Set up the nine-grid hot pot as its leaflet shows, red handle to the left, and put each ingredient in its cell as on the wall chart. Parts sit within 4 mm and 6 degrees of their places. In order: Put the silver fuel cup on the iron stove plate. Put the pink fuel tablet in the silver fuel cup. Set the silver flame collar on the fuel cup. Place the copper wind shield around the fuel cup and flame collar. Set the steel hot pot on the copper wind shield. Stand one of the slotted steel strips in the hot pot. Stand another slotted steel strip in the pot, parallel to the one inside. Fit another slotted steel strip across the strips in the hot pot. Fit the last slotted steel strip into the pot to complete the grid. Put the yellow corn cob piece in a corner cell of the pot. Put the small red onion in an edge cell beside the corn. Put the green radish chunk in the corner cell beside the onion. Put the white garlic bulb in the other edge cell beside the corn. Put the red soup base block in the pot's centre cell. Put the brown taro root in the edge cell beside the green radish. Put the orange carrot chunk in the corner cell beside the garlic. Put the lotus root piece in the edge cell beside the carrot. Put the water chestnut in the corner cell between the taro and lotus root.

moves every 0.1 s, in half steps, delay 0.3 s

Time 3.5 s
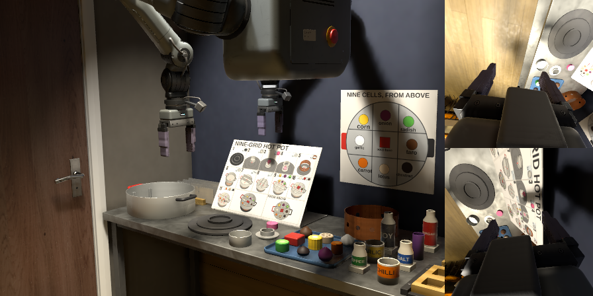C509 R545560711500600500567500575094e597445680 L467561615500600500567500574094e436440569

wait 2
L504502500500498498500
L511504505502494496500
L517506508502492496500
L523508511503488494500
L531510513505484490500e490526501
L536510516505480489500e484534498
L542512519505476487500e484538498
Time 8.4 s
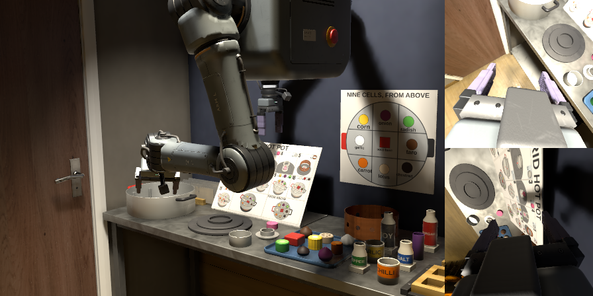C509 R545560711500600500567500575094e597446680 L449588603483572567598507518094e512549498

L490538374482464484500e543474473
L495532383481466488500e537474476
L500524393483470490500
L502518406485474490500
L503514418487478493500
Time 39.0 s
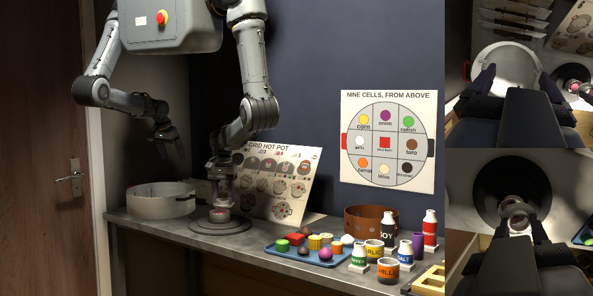C509 R500615673500600500595500470046e527530592 L451586734522594526575500434094e398514643

hold
R500510500
R500520498
R500520500
R500516500
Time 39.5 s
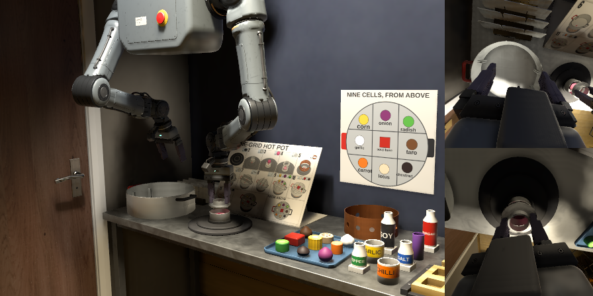C509 R496616675500600500596500471046e525530595 L451586734522594526575500434094e398514643

R500514500
R500512500
R500508500
hold
hold
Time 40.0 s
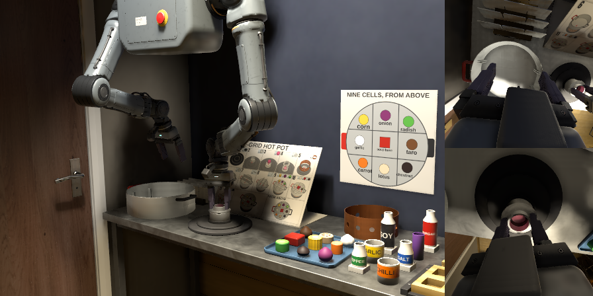C509 R496621675500600500596500471046e526531597 L451586734522594526575500434094e398514643

hold
hold
hold
R498500498
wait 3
R500502500500500500514
hold
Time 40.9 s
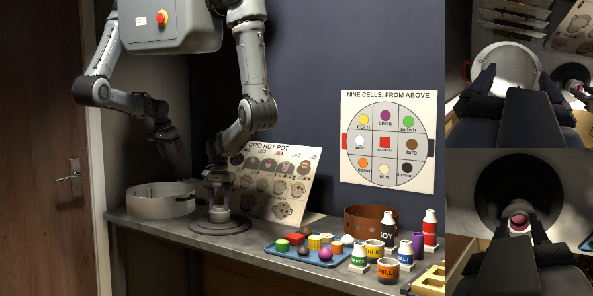C509 R496622675500600500596500471046e526531597 L451586734522594526575500434094e398514643

hold
hold
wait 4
R502474500
R504450498500502500500
R521442490500508500500
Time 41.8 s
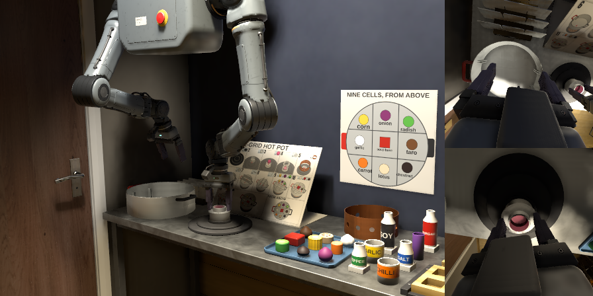C509 R496622675500600500596500471060e526531598 L451586734522594526575500434094e398514643

R542448484500518500468
R565470475500528500500
R578492468500534500500
R586504465498536500500
R588506467498538498500e486490466
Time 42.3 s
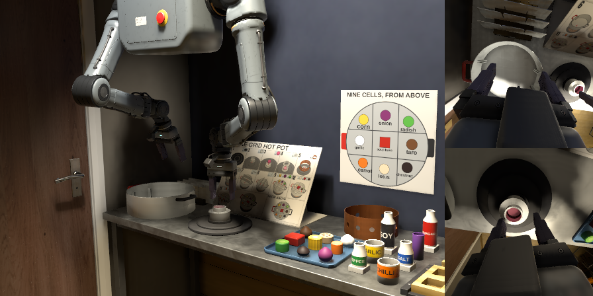C509 R499612674500600501594500467060e525530590 L451586734522594526575500434094e398514643

R586506467500538498500e483490472
R588506465500538498500e472492479
R586506465500538500500e465496488
R586506467500536500500
R588506467500536500500
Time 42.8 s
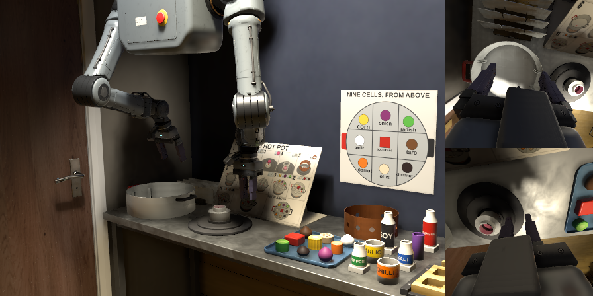C509 R524610664500600500576500435028e519527579 L452586734523594526575500434094e398514643

R586506465500538498500
R586506465500538498500
R588506465498538500500
R588504467498538500500
R586504467500536498500
